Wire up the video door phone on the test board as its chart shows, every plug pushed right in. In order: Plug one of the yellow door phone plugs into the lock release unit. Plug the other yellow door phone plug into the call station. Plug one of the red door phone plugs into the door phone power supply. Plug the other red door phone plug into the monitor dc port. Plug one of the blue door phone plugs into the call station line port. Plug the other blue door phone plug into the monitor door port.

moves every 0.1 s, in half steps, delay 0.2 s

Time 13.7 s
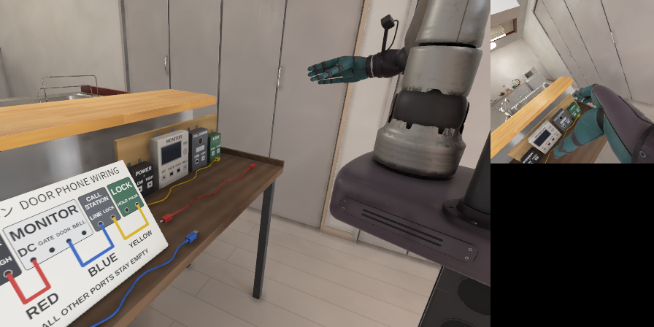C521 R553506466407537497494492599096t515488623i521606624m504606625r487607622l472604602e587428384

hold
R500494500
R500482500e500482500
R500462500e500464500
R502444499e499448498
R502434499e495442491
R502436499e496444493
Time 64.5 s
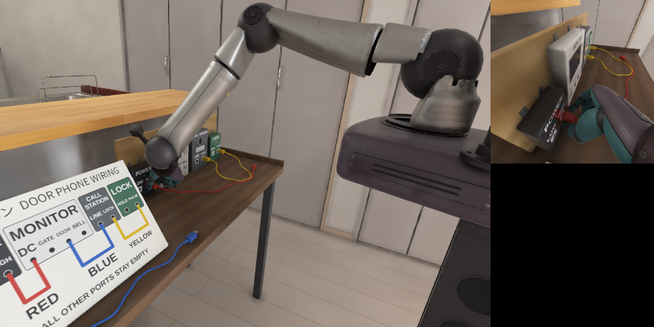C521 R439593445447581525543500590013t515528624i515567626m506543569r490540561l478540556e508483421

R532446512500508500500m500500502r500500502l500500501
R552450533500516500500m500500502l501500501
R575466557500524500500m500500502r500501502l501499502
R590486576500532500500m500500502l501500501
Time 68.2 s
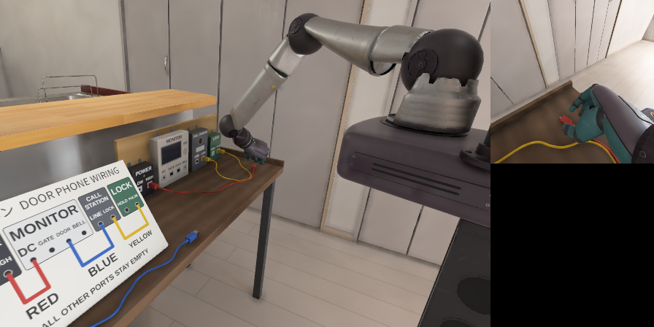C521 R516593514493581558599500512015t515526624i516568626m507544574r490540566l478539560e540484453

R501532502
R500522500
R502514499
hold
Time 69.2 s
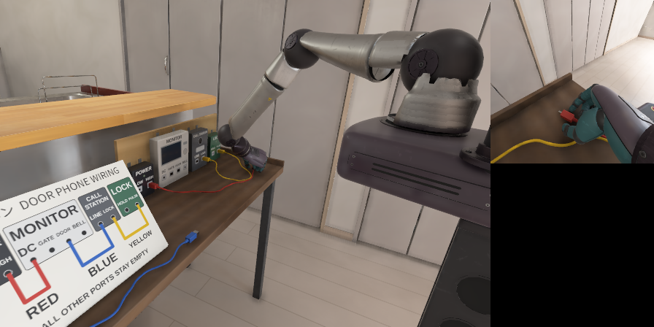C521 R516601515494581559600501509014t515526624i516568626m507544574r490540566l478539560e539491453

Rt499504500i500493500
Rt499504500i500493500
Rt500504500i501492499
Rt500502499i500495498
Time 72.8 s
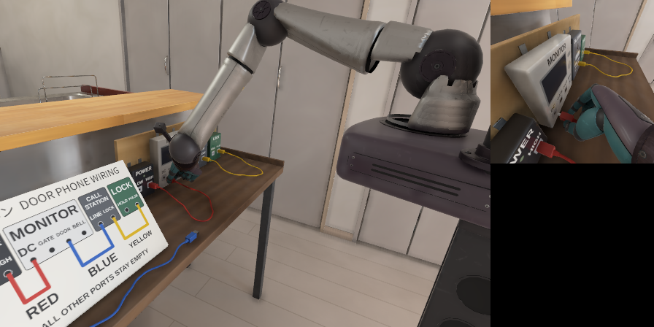C521 R450593457447581526544500590004t515533624i516559626m507544566r490542559l479541554e513479428

hold
hold
R503496501
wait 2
R503498501
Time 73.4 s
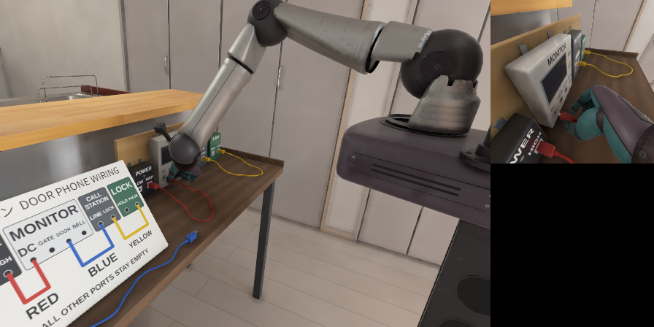C521 R450593457447581526544500590004t515533624i516559626m507544566r490542559l479541554e514479428

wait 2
R502500503500492500500
R501500506500488500500
R502500508501482502500
R502498508501482502500
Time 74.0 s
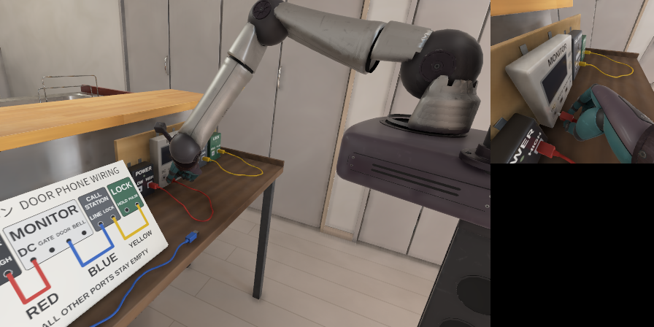C521 R450593458446581524540500592004t515533624i516559626m507544566r490542559l479541554e514479428

R501498506
R498498505
R497498502
R495498503
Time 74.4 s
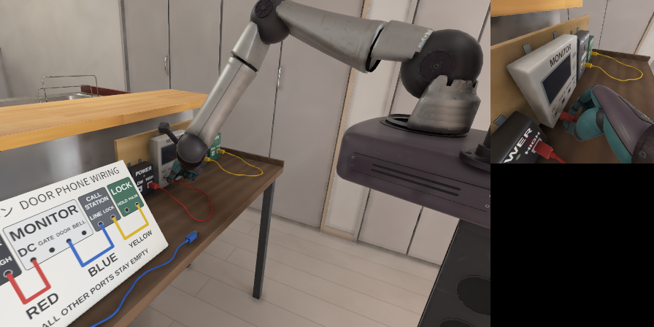C521 R449593459444580520534500594004t515533624i516559626m507544566r490542559l479541554e515478429

R497498502
R497498502
R497498502
hold
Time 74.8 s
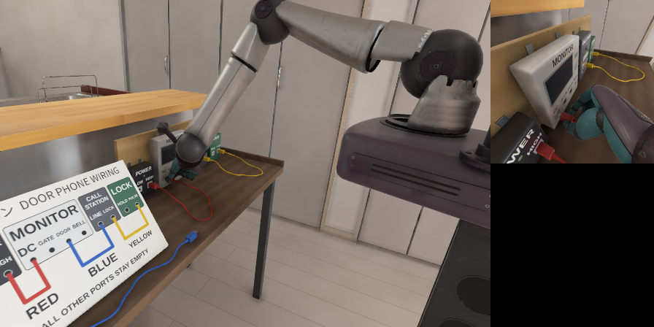C521 R449593459444581520534500594004t515533624i516559626m507544566r490542559l479541554e515478429

Rt501506498i501493498
Rt501508498i501492498
Rt501509498i501491497m500501498r500500498l500500499
Rt502510498i502490497r500501498l500500498
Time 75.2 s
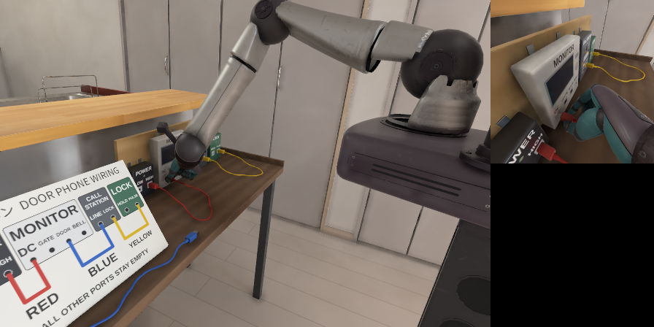C521 R449593459444581520534500594004t515533624i516559626m507544566r490542559l479541554e515478429

Rt502517494i503482493l500500499
R498498501t504527489i505473487
R496498500t504529487i506470485m500500499l500500499
R493498499t504529487i506469485r500500499l500501499
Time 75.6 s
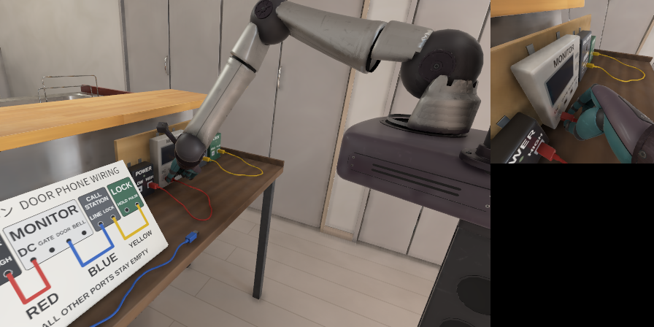C521 R448593459444581520534500594002t515534624i516558626m507545565r490543557l478541552e515478429

R490498499m500500499
R490498499
R490498499m500500499
R488498500
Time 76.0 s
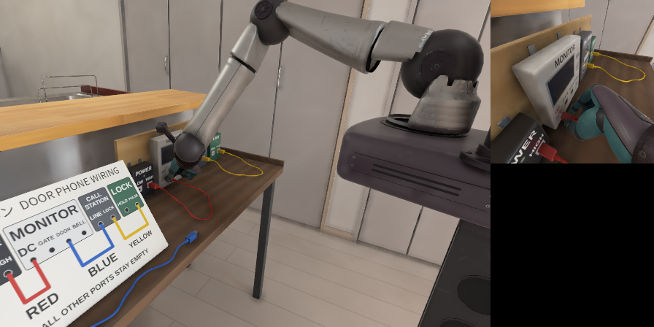C521 R448593459445581521534500594002t514535623i516559626m507545564r490543556l478542551e515479429

R488500500
R487498501
R486498499
R484498500
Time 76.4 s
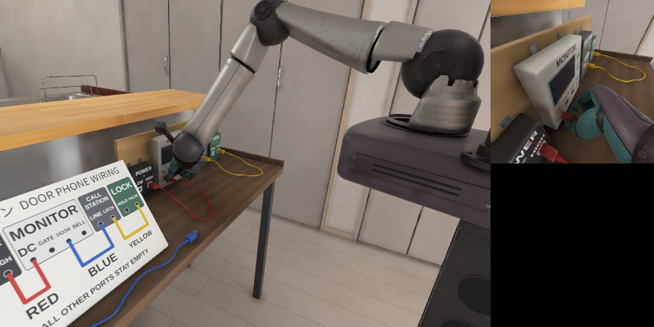C521 R447594459445581521534499594001t513536623i516559626m507545563r490543556l478542551e514479429

R481498499t507527488i507468484
hold
R481496499
R479496500t506527488
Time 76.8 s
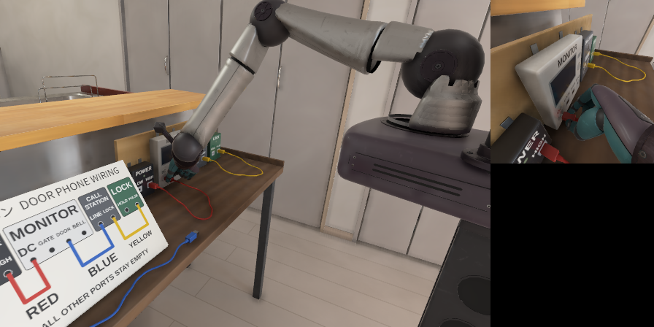C521 R447594459445581521535499594001t512536623i515559626m507545563r490543556l478542551e514480429

hold
R481498499
hold
hold
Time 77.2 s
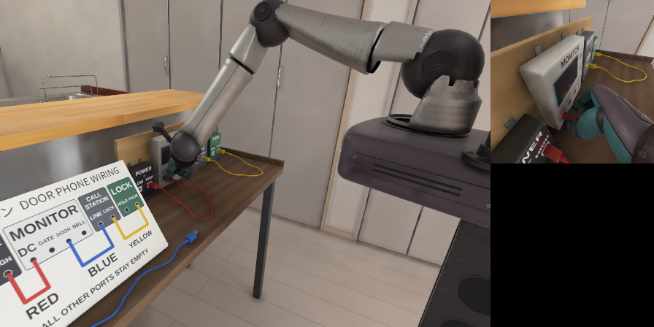C521 R446593460445581521535499594001t512536623i515560626m507545563r490543556l478542551e514480428

R495498498
R499498498
R504500500
R507500501
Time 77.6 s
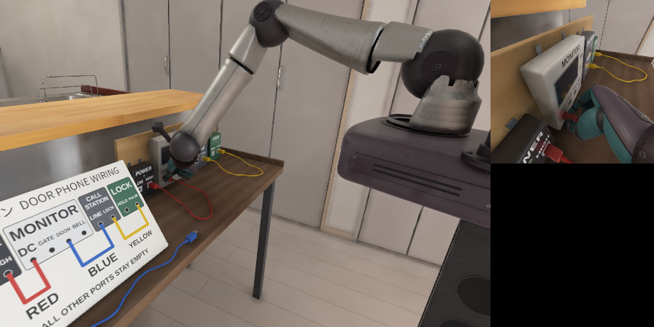C521 R446593460445581521535499594001t512536623i515560626m507545563r490543556l478542551e514480428

hold
R504498500
Rt504525490i506470486r499501499
Rt502517494i504478491m500500499l500500499
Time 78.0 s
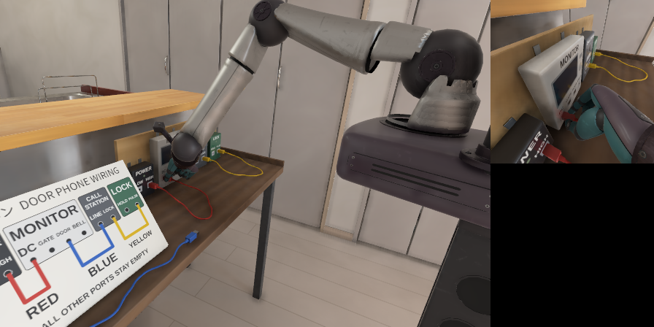C521 R446593460444580521534499594002t513536623i516559626m507545563r490543556l478542551e514479429

Rt501512496i503483494
hold
Rt501507498i502491497
Rt500501500i499500500m500500501l500500501
Rt500498500i499502500
Rt500497500i499504500
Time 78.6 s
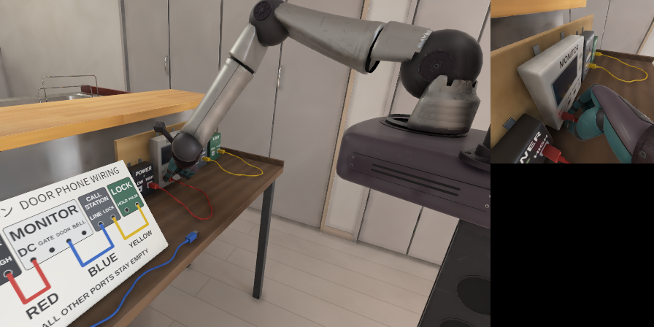C521 R446593460444580520534500594004t513534624i516560626m507545562r489544556l477542550e514479429

Rt500493500i499508499m500500502r500499502l501499502
Rt501493500i500506499m500501504r500499503l501499503
Rt501497500i500503499m499500505r501498506l501498505
Rm499498508r500499503l501499503
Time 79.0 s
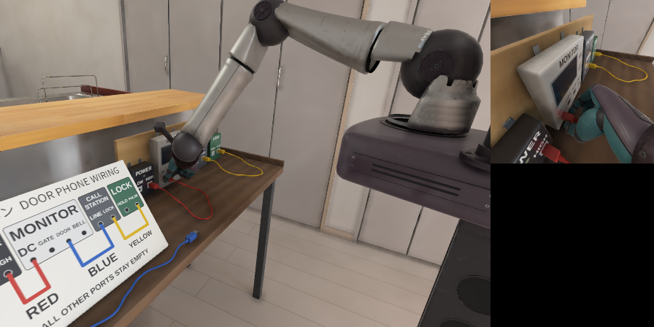C521 R446593460444580520534500594014t513528624i515567626m507545565r489543558l478541553e514479429

R504490500t501501500i500499500r500497504l501498503
R508476498r500498504l501499503
R511460491498496497500m500500502
R517450481496490493500i500499500m500501502
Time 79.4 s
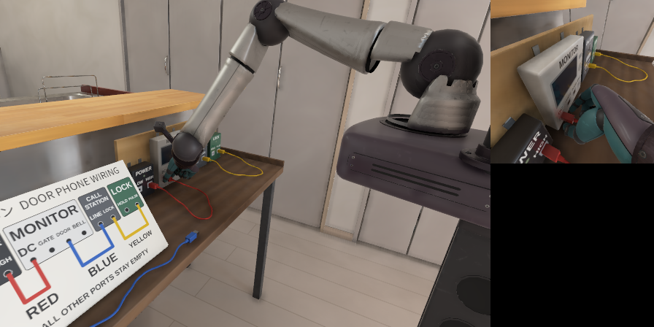C521 R447592460444580520534500594013t515527624i515567625m506543572r490540563l479539557e515478429

R519452469494482485500r500501501l500500501
R522466458495474478500r500501501l500500501e519450501
R522480449494468473500
R520492445495466471500
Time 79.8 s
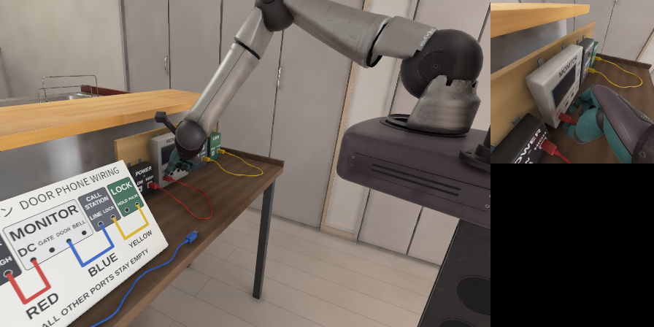C521 R450585454450586512524500597013t515527624i515567625m506544574r490540566l478539559e518469429

R521496443494464469500
R521496443496464468500
R521496443498464467500
R518496442500464468500
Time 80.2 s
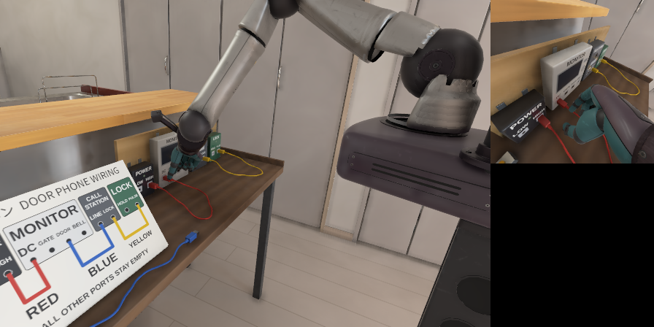C521 R454585444464593501504500600013t515527624i515567625m506544574r490540566l478539559e519463427

R517498440503462469500
R517498440503462469500
R520498441506464469500
R521498438508464468500
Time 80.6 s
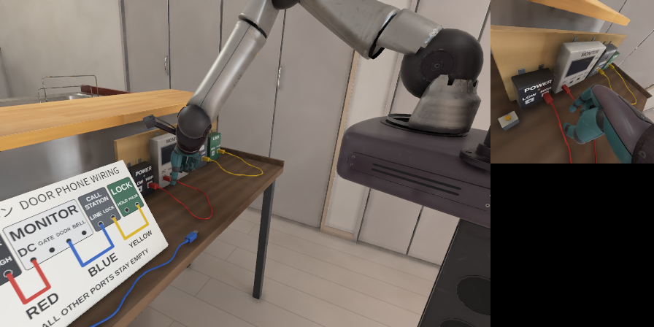C521 R456585436480598497485500599013t515527624i515567625m506544574r490540566l478539559e518460424

R521498438510464469500
R519498439510464469500
R519500439511464471500
R521500438513464470500
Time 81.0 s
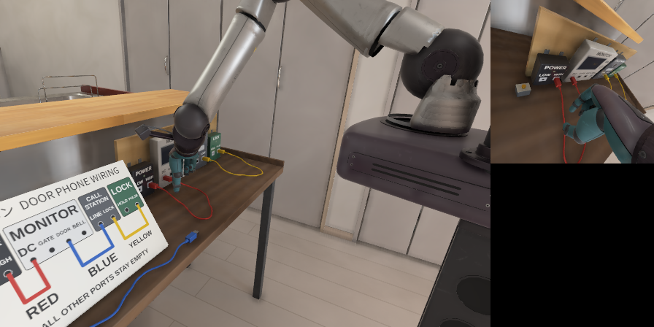C521 R460585426498600500465500594013t515527624i515567625m506544574r490540566l478539559e516458418

R520500436514464472500
R520498436517464472500
R521500436518464474500
R521500436519464473500
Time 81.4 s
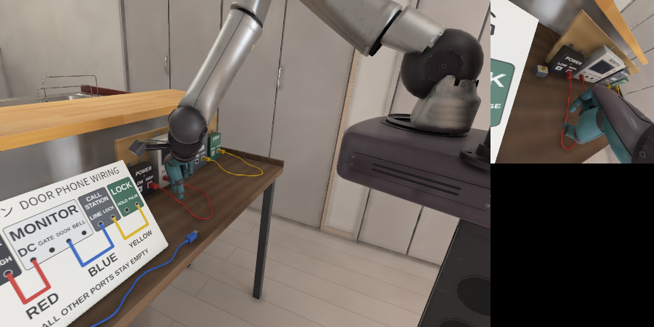C521 R464585414516598511444500583013t515527624i515567625m506544574r490540566l478539559e513457412

R523502435520464475500
R521502436521464477500
R523502435522464478500
R523502435525464479500
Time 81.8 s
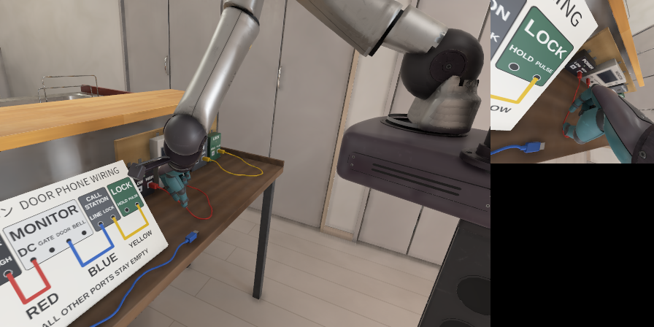C521 R467585405525594524430500572013t515527624i515567625m506544574r490540566l478539559e509458403

R524504436526464481500
R523508439524466482500
R522514449522468486500
R521520459518474488500
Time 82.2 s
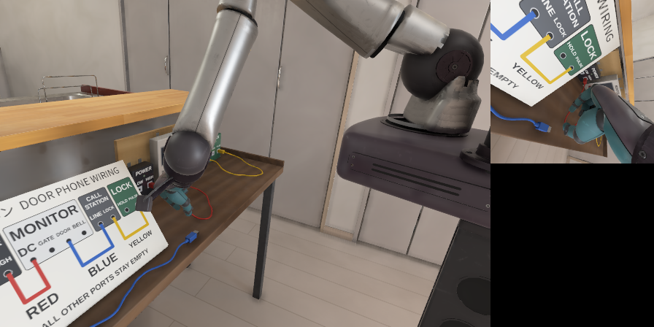C521 R470585396529586542417500556013t515527624i515567625m506544574r490540566l478539559e505460392

R519526473516480491500
R517530489510488494500
R512526498506492499500
hold
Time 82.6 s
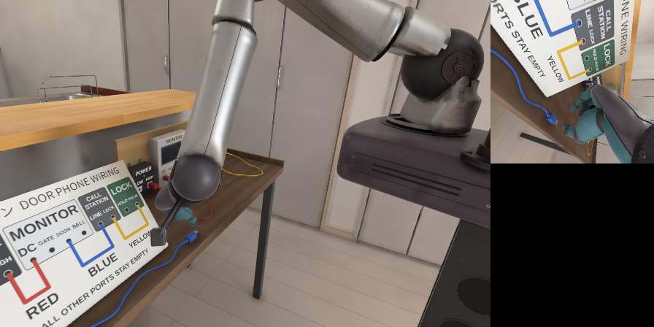C521 R473589390528580554411501545013t515527624i515567625m506544574r490540566l478539559e502465385

hold
R503500501500500500500
hold
hold
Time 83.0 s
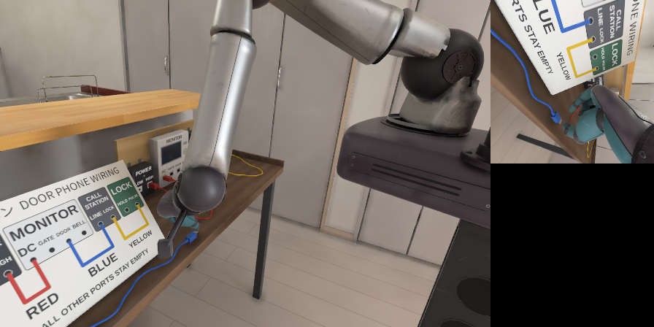C521 R474591391527579555410500543013t515527624i515567625m506544574r490540566l478539559e501467384

R502510503t500498501i500501500
R501520506
R503534510t500498500
R503540510
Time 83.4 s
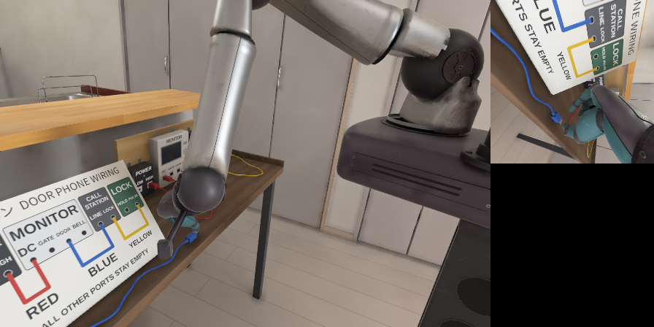C521 R474593391527579555410500543015t515526625i515568626m506544574r490540566l478539559e501468384

R504540507
R502534503
R503524501
R502514499
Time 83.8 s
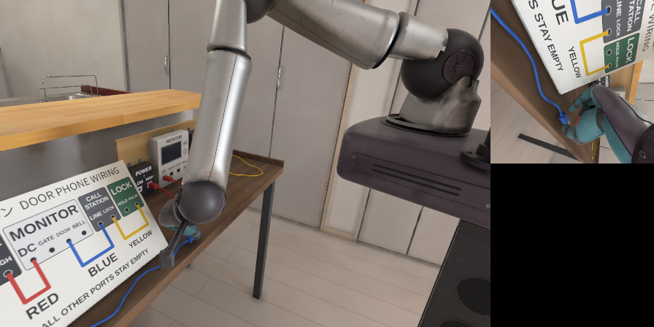C521 R474599392527579555410501543016t515525624i515568626m506544574r490540566l478539559e499474384

R502506499501500502500
hold
Ri500501500
hold
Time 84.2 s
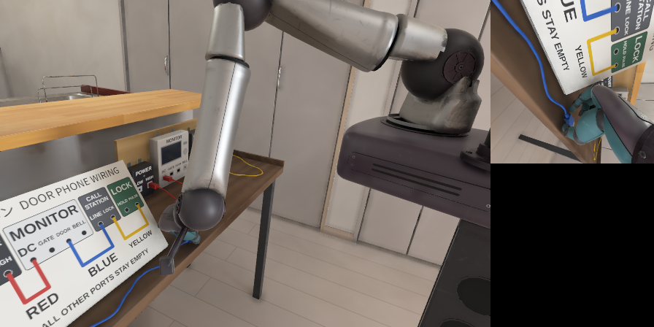C521 R474601392527579556410500543016t514525624i515567625m506544574r490540566l478539559e499476383

hold
Rt501505500i500496500
hold
Ri500495500
Rt501504500i501494500
Rt501504500i501494500
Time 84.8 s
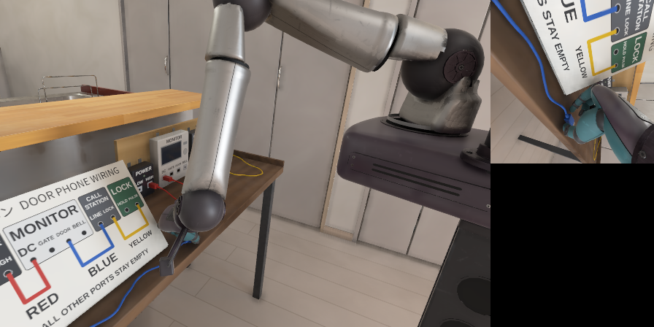C521 R474601392526579556410500543012t514528624i515566626m506544574r490540566l478539559e499476383

Ri501493499
Rt500504500i501492499
Rt500504500i501492499
Rt500504500i501493500
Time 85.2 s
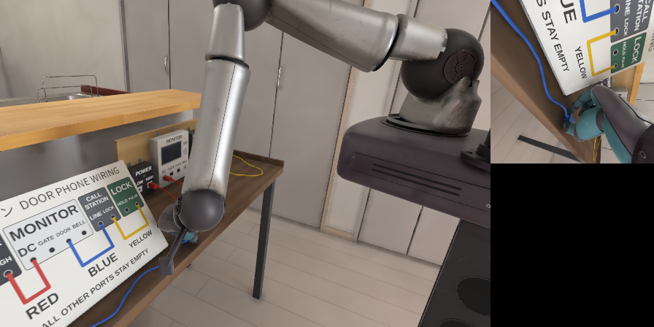C521 R474601392526579556410499543006t515532624i515561626m506544574r490540566l478539559e499476383

Rt501502499i501495498
Rt501506498i502491497m500500498r500500498l500501499
Rt501511496i502487495m500500497r500500497l501500497
R505496502m500500497l501501497
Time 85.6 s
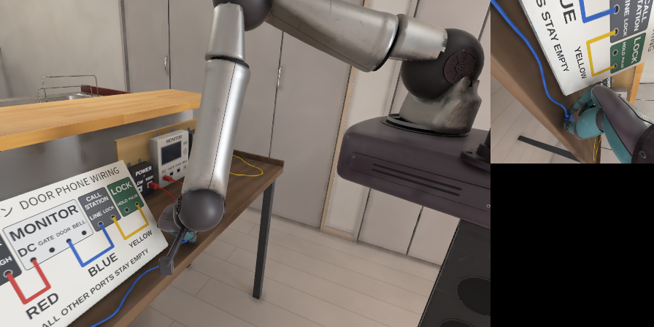C521 R474601392526579556410499543004t515533624i515560626m506544574r490540566l478539559e499476383

R505484502t501511497i502487496m500500497r500500497
R507466505499498498500m500500497r500500497l501501498
R509446511500494500500t501507498i502491497m500500497l500500498
R517442534500486500500t501505499i501495498m500500497r500500497l500500498
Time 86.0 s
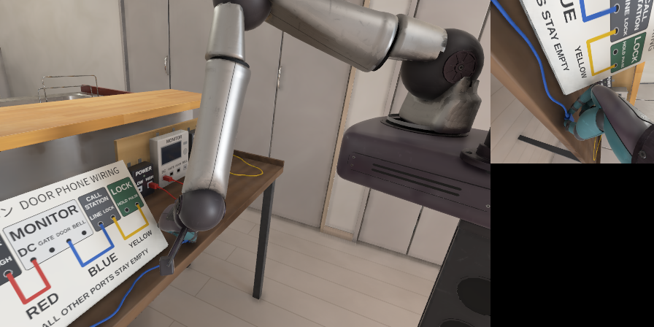C521 R474600392526579556410500543003t515534624i516559626m506544570r490540562l479540556e499474384

R530452566500476500500m500500497r500501498l500500498e524440544
R543468598500466500500l500501499e527448561
R554480619500458500500e528460576
R561488626500454500500t501507498i501494498e531470588
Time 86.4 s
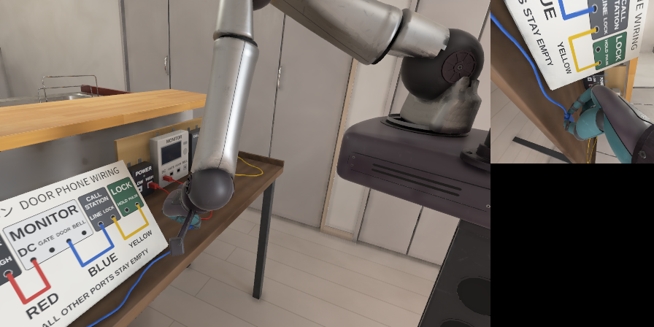C521 R476591399522579558406500535004t515533624i516559625m506545567r490541559l479540553e503464389

R562490628500454500500t501508498i501493498
R561492631500452500500t501509498i501492498m500500499r500501499l500500499
R560492629500452500500t501510497i501490497m500500498r500501498
R559494632500452500500t501511497i501489497m500500497l500501498
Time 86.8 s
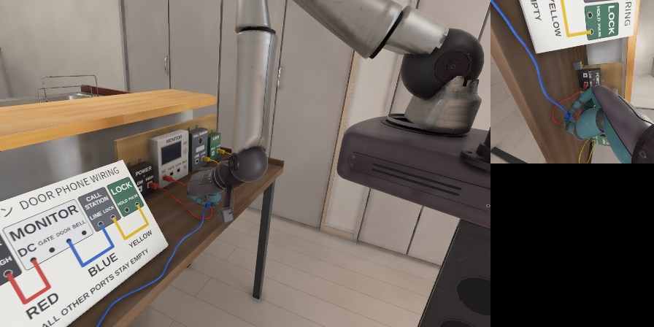C521 R486589423504578562400500507003t515534624i516559626m506544566r490541559l478541553e509459405

R557494631500452500500t501512496i502488496r499501498e575492627
R556494634498452501500e586492626
R554494635498450501500e597494620
R552494636500450500500t501511497e594498603
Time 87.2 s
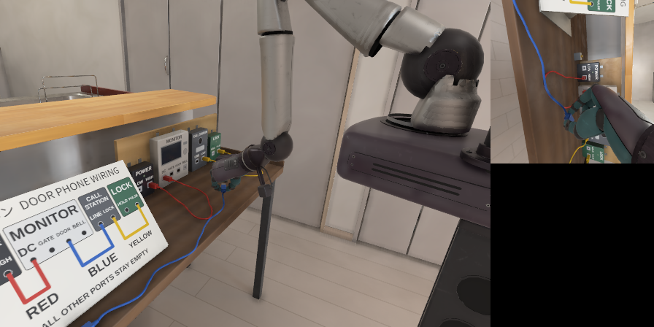C521 R493588441490578561401500483003t515534624i516559626m506545563r490543556l478542551e520458424

R551496637500450500500e590504592
R546496637500450500500e579514577
R540498633500450500500
R525500623500450500500
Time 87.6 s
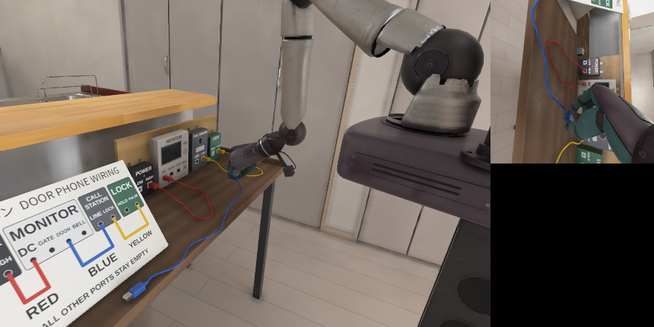C521 R501588463473578556410500457003t515534624i516559626m506545563r490543556l478542551e534458440

R504500610500450500500
R478502592499450498500
R448504575499452498500t501510497i501490497m500501499
R418506555499452498500t501507498i501494498m500501500
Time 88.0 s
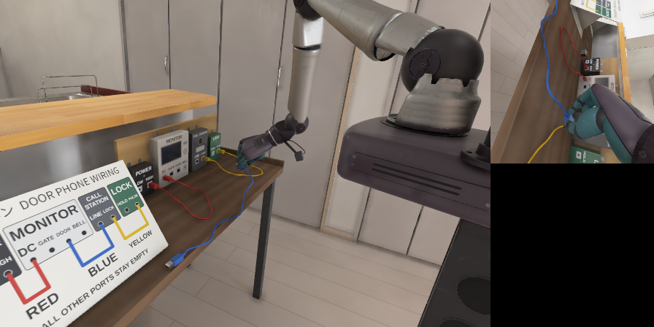C521 R504588484458578546425500433003t515534624i516559626m506545563r490543556l478542551e540465448

R391508538500454500500t501505498i501495498m500500502r500500501l501499501
R381510529502458499500m500499503r500499502l501499502
R385514527503468501500
R403518527501480502500m500499502r500499502
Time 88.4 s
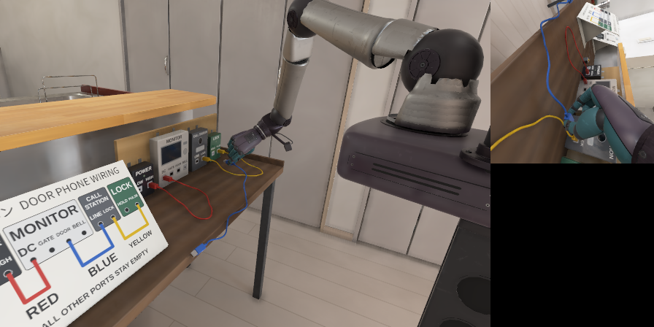C521 R487589493448579531449500414004t515533624i516559626m506545565r490542557l478541552e535477449

R424518524501490502500
R447516520
R467510514t500506498i501493498
R482506508t499505499i500494499
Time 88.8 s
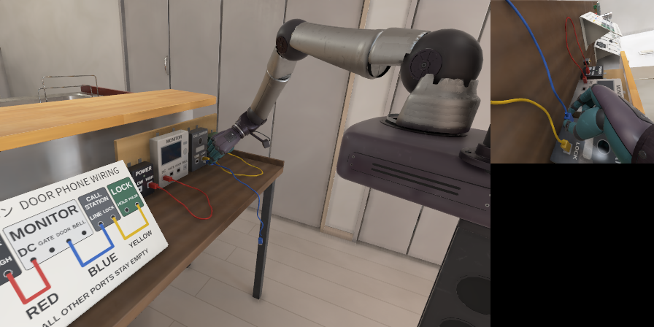C521 R473593497445579526457500410003t516533624i516559625m506544566r490541559l479541553e532490449

Rt500505499
hold
Rt501506499l500500501
hold
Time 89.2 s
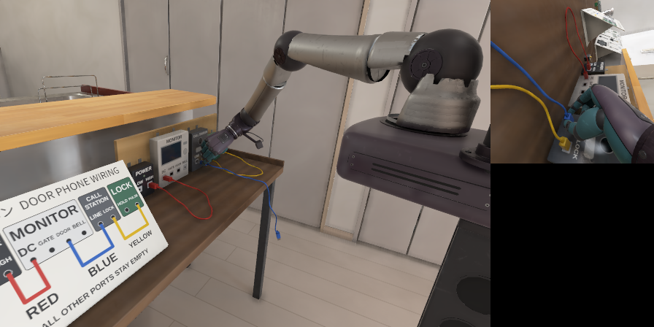C521 R471594498445579527457500410003t515533624i516559626m507544566r490541559l479541553e532493449

hold
hold
hold
hold
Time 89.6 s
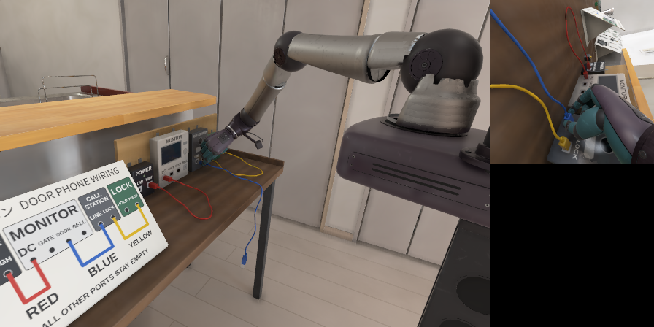C521 R471594498445579527457500410003t515533624i516559626m507544566r490541559l478541554e532493449

hold
hold
hold
R499498498
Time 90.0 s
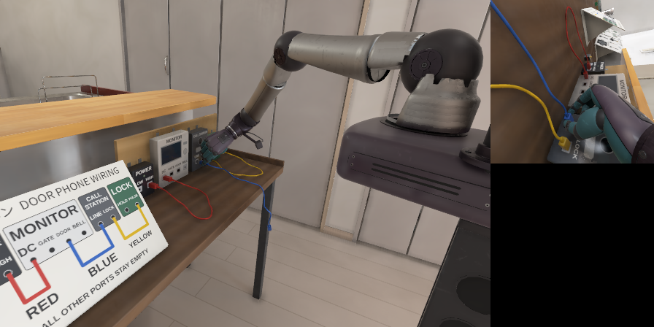C521 R471594498445579527457500410003t515533624i516559626m507544566r490541559l478541554e532493449

R496498497
R492498498
R493500499
R494498501
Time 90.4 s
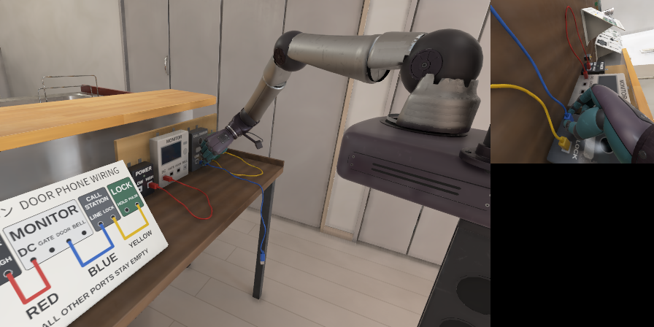C521 R470594498445579527457500410003t515533624i516559626m507544566r490541559l478541554e531493448

R495498503
hold
Rt499506498i501493498
Rt499507498i502492498l501500499
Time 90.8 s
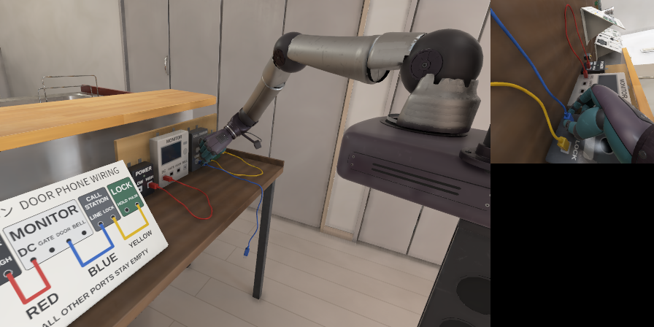C521 R469594499445579527457500410003t516533624i516559626m507544566r490541559l478541554e531494448

Rt499508498i502491497m500501499r500501499
Rt499509497i502490496m500501498r500501498l500501498
R499500498t499511497i501489496m500501498r500501498
Rt499512496i501489496m500500498r500501498l500501498
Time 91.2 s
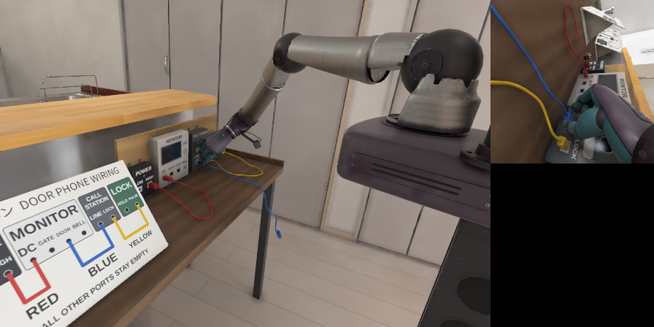C521 R469594499445579527457500410003t516533624i516559626m507544566r490542559l479541553e531494448

Ri501488496m500500498r500501498
hold
hold
R498498501t500514495i503485495
